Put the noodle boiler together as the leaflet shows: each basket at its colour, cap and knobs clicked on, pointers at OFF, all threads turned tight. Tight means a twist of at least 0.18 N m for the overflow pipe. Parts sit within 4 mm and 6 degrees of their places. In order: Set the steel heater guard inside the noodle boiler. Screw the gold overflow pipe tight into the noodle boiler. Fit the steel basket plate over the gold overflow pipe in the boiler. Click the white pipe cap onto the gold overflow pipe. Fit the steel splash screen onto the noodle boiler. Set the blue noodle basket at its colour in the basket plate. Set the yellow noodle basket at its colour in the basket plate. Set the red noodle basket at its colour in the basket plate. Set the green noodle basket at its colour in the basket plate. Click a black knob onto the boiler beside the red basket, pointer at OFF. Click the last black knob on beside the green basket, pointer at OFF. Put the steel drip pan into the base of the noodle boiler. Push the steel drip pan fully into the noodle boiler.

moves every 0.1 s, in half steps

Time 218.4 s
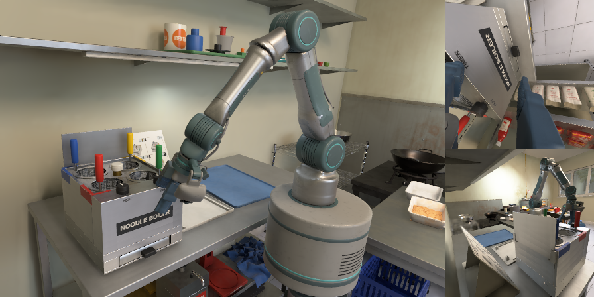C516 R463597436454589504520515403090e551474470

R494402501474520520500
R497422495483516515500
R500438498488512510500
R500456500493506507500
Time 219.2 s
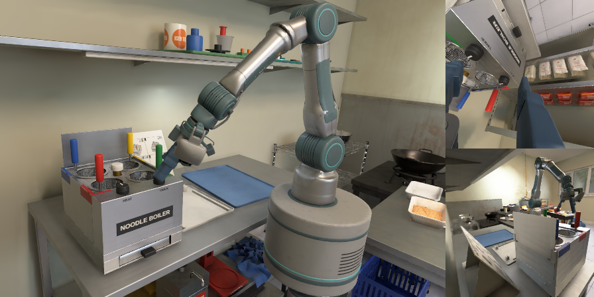C516 R462577436443582497505500400090e565468478

hold
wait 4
R504496500
hold
hold
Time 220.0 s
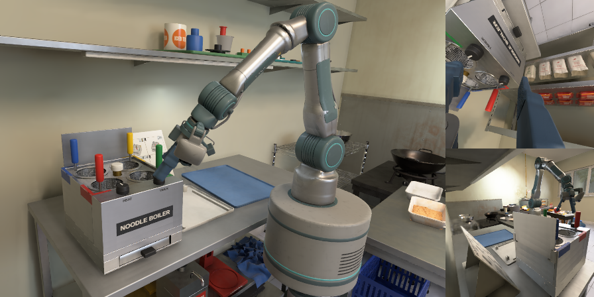C516 R462576436443582497505500400090e565468478

hold
hold
R502498500
hold
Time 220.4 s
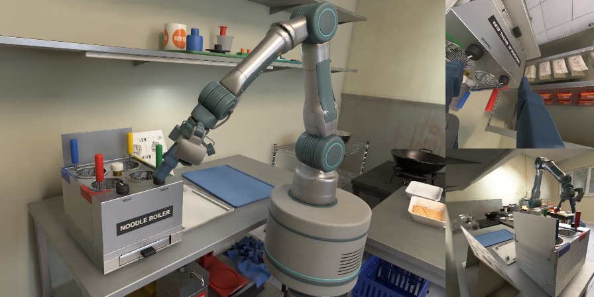C516 R462576436443582497505500400090e565468478

hold
hold
hold
hold
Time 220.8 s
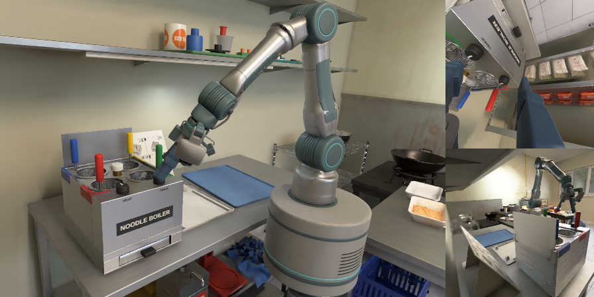C516 R462576436443582497505500400090e565468478

done
